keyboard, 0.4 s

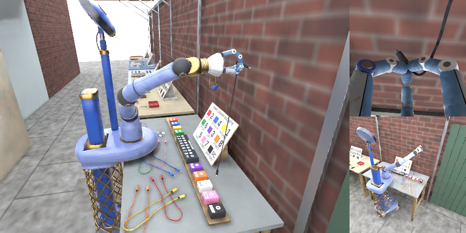R 272 128 868, 99 -3 15, -15 -44 88, 1, tips 0 -9 131, 10 3 133, -6 2 133. Base. Camera 1618, -1 38 92, 100 2 0

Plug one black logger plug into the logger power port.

-
